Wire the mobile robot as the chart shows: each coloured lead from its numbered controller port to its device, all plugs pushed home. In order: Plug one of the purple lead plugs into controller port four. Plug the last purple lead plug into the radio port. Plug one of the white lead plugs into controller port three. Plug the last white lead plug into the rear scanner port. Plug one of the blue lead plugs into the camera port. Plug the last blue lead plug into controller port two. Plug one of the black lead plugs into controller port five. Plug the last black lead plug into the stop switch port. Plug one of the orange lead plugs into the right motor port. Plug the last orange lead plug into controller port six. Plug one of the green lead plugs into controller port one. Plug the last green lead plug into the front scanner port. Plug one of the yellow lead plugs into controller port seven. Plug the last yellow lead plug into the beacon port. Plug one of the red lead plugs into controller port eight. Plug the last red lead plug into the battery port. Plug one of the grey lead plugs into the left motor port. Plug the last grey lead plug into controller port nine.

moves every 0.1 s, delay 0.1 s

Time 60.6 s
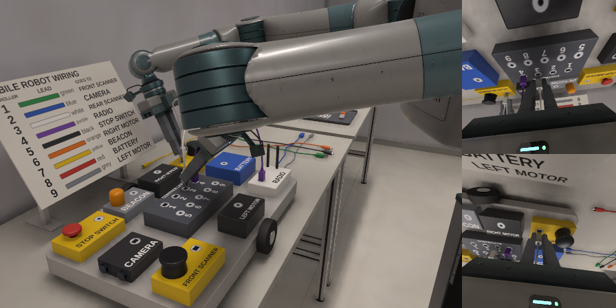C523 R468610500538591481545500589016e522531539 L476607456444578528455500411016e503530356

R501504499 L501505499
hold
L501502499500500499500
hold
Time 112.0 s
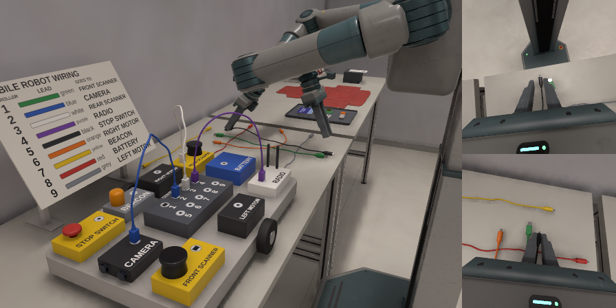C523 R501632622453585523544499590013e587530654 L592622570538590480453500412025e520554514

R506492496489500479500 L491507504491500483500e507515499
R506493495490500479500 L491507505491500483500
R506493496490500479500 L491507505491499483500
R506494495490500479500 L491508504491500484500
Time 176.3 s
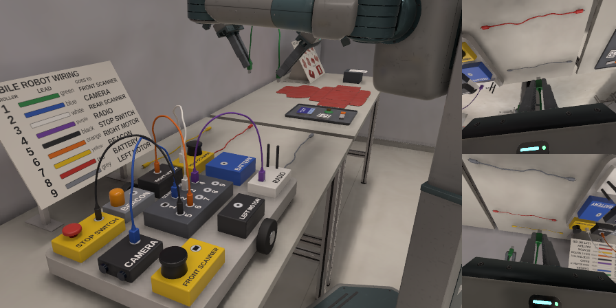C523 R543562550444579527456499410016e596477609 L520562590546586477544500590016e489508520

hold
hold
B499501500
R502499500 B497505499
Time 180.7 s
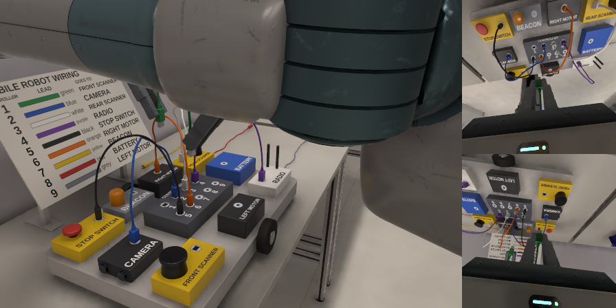C523 R488563398446579529453500412016e542478454 L466564438545586475548500588016e432509369

R501535497 L500534497
R501547496500498500500e486536499 L499545495501498501500e496524496
R501554495e484542497 L499552495501498501500e497527496
R502557496e485545497 L499555495501498501500e498528497
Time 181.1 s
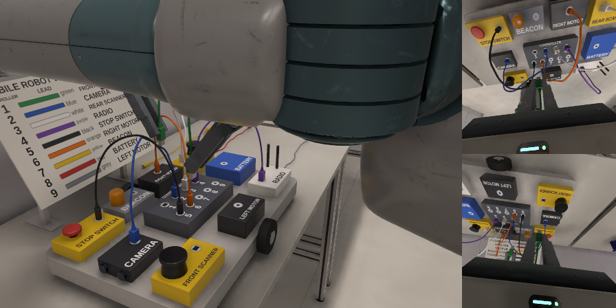C523 R487575397445579528454500411016e539486454 L466575437545586476547500588016e431514368

R503557496500499501500e487547497 L500554496501498501500e500528497
R503552498e490545496 L501550497
R502547498500499500500e493539498 L501545497
R502539499e496535498 L501538498
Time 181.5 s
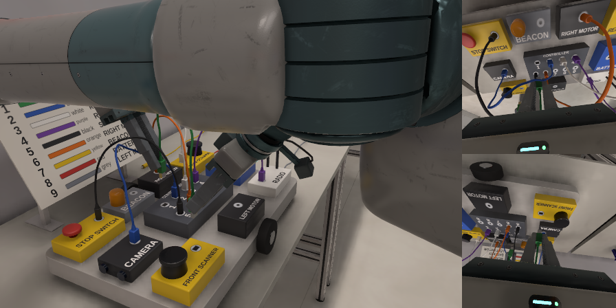C523 R487596397444578528455500411016e533504452 L465595436545586478545500589016e431525366

R502533499500499500500e500536504 L501532499
R502524499e504534506 L501524499
R502516500e506530507 L502515500
Re505517506 L502508500500500501500
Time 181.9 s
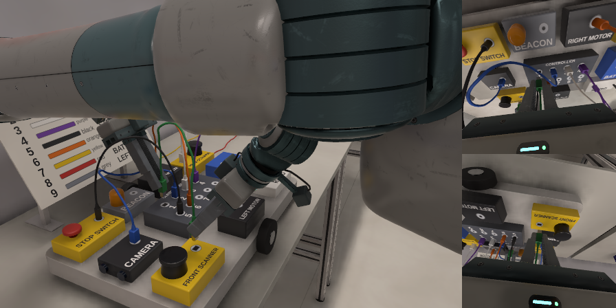C523 R487605396444578528455500410016e533513452 L465604436545587478545500589016e432529367

L502502500
R501499499
R501499499
hold
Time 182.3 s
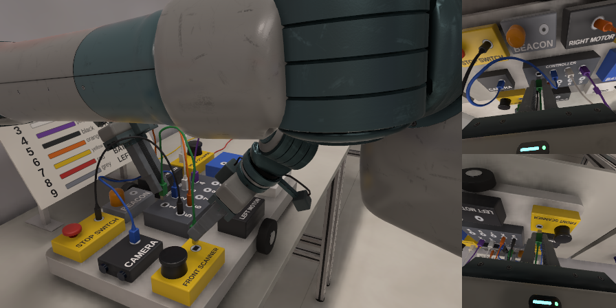C523 R488606396444578528456500410016e534517453 L465605436544587478545500589016e432530367

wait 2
R502501500 L502501500
R502503501 L502503500
R502506501 L502506501
R501508501 L502508501
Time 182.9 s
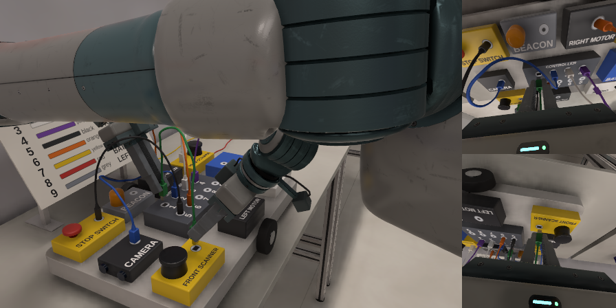C523 R488607396444578528456500410016e534518453 L465606436544587478545500589016e432530367

R501509501e504514503 L502509501
R502508501e506517505 L502508500
R502507500e507520505 L502507500
R502505499e507519505 L502505499
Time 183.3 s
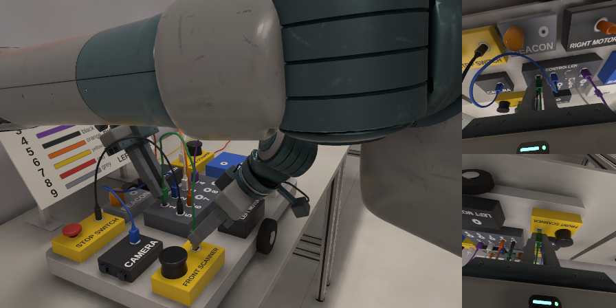C523 R488610397444578528455500410016e535523454 L465609436544587478545500589016e433532368

hold
R501502500500500500500
hold
L501501500
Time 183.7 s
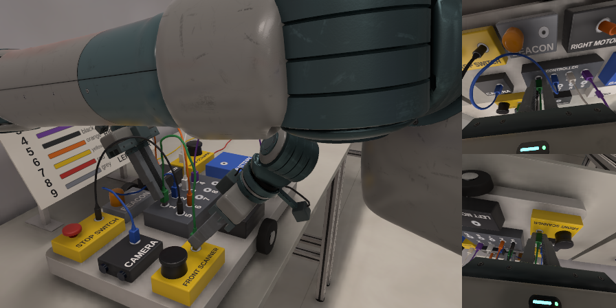C523 R488611397444578528455500411016e536526455 L465610436544587478545500589016e433532368

hold
hold
R501504500 L501504500
R501507500 L501506500
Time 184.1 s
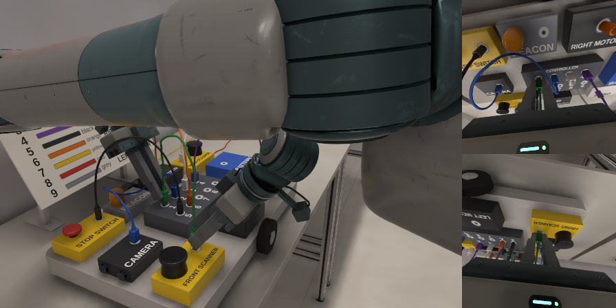C523 R488611397444578528455500411016e536526455 L465610436545587478545500589016e433533368

R501509500 L501509499
R501510500 L501509500
R501512500 L501511500
R501513500 L501513500
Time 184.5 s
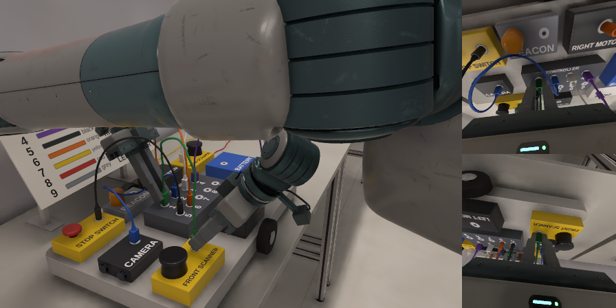C523 R488613397443577529455500411016e536528454 L465611436545587478545500589016e434534369

R501510500
hold
hold
hold
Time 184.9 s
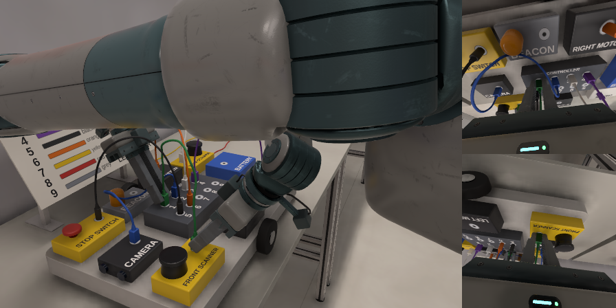C523 R488613397442576529455500411016e536529454 L465612436545586477545500589016e434535369

R501504500499500499500 L502504500
R502500500500500500512 L502500500500500500512
R502499500 L502499500
hold
hold
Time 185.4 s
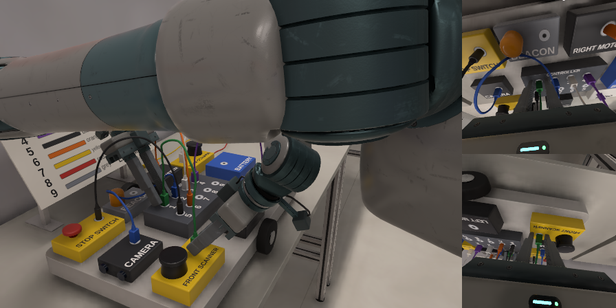C523 R487614397442576529455500411028e536529454 L465613437545586477545500589028e434535369

R503497498 L503496498
R504495498 L501495499
R505492498e499492500 L498492501
R509486496 L494484504
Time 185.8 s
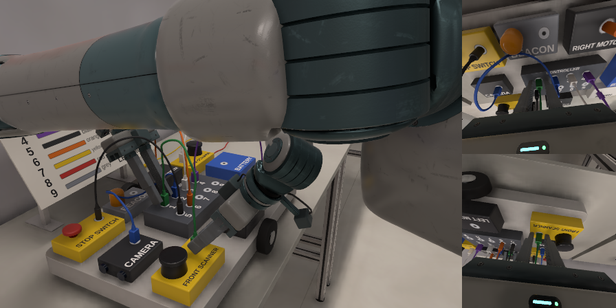C523 R488613396442576529455500411028e536529454 L465612436545586477545500589028e434534368

R514478494500500499500 L491475505500500501500
R517468491499500498500 L489464506501500503500
R518458491498500495500e501471506 L489456506503500505500e496473502
R516448492496500492500e505459509 L490448506505500508500e493463497
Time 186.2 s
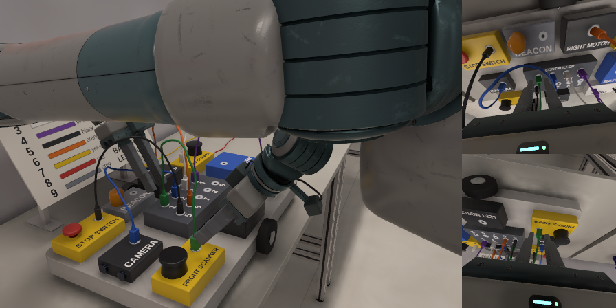C523 R493603394444578528455500411028e535523454 L461601438543588478545500589028e433528369

R514441493494500489500 L492442505506500511500
R512436494493500486500 L494438504507500514500
R511434495492500485500 L495437503507500515500
R510437496493500485500e517451513 L495440503507500515500e497457491
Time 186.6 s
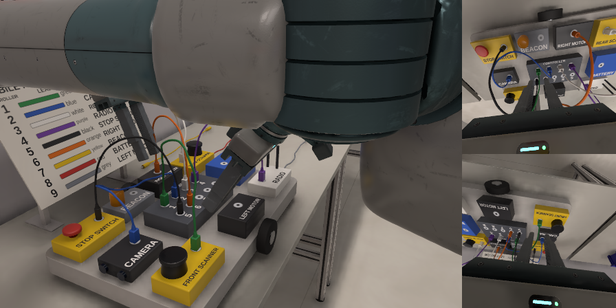C523 R497583392456587523455501411028e538506458 L458581440530594485545500589028e429513365

R509443495493500487500e516458510 L496447502506500513500e500461495
R507457496495500490500 L497460501505500510500
R505470497496500493500 L498472501503500506500
R503484499 L499485500
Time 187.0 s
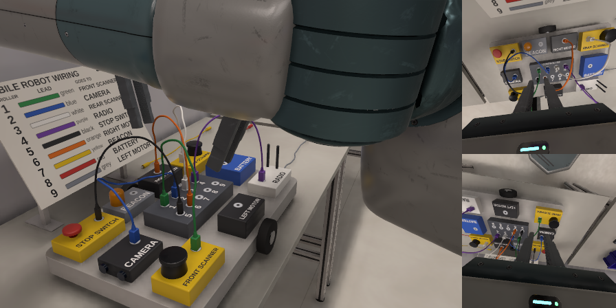C523 R499567391468593516455501410028e542494460 L457567441517598492545500589028e429502363

hold
R502498500 L502498500500500501500
hold
hold
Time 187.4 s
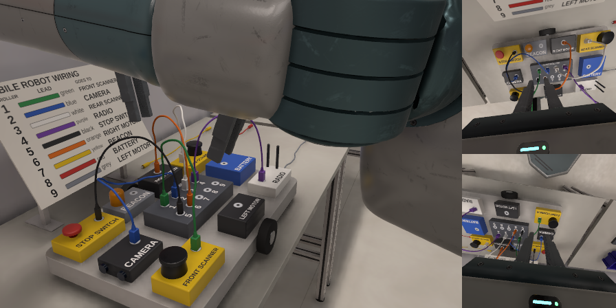C523 R499565391470594516455500411028e543493461 L456565441516598492545500589028e429501362

hold
L505499495
L508499490
L515499481
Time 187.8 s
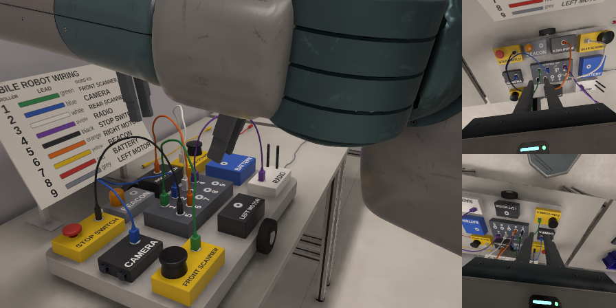C523 R499565391469594516455500411028e543493461 L457565440516598492545500589028e429501362

L522499473
L527499467
L528499466e492498481
L523499472
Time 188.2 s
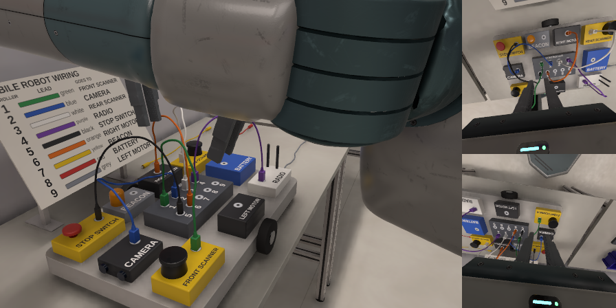C523 R499565391469594516455500411028e543493461 L464565432515599493545500589028e426501357

L517499480
L510499489
hold
hold
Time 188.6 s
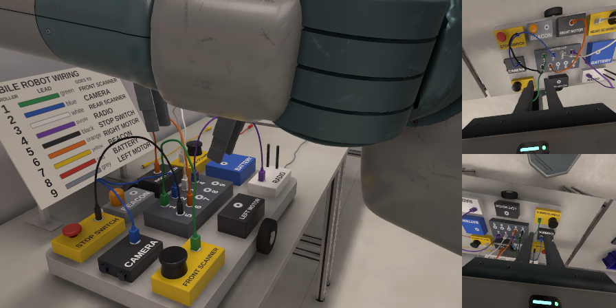C523 R499565391469594516455500411028e543493461 L469565425515599492545500589028e425500352

hold
hold
B501499501
B503495502
B506490504
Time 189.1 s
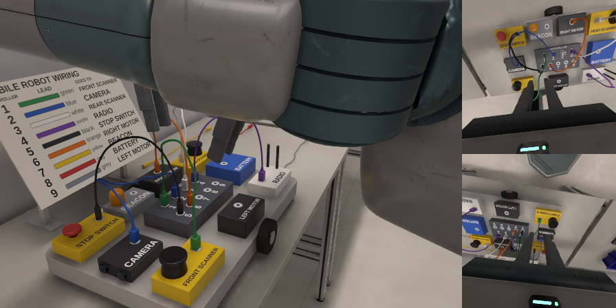C523 R499565391469594516455501410028e543493461 L469565425516598492545500589028e425500352

B509484506
B513479508
B516473510
B520468513
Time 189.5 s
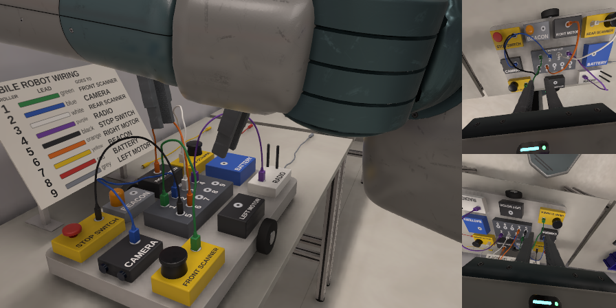C523 R501565397469594515457501410028e544493467 L470565431516598493543500590028e427500357

B522464515
B525460517
B528456518
B531451520
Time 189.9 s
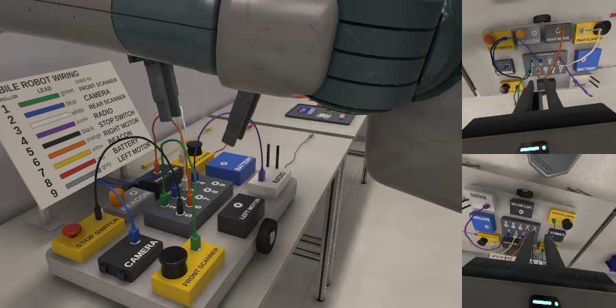C523 R505565411469594514461501408028e544493481 L472565443516598493539500592028e433500366

B532448521
B534445522
B536442523
B538440524
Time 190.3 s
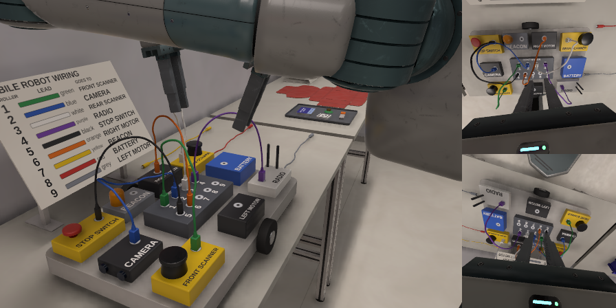C523 R510565431468594512467500406028e544493503 L475565461517598494533500594028e440500381

B539439525
B540437526
B540436526
B541436526
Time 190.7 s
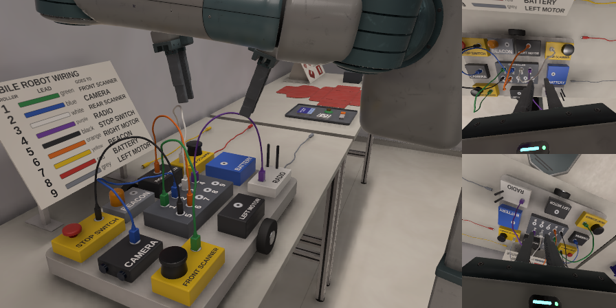C523 R513565454467594509474501403028e542493528 L476565481517598496526500597028e447500399

B541436526
B540436526
B539438526
B538439525
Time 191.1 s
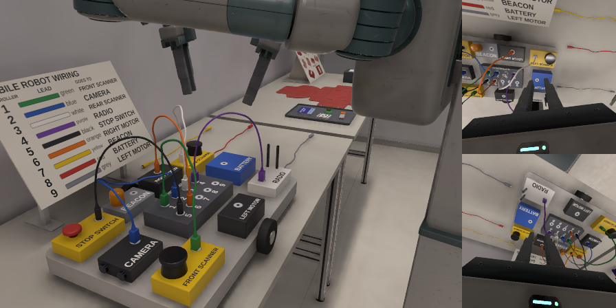C523 R515565479466594507482500402028e538493555 L476565503517598497518500598028e453500419

B537441524
B536443523
B534446522
B532449521
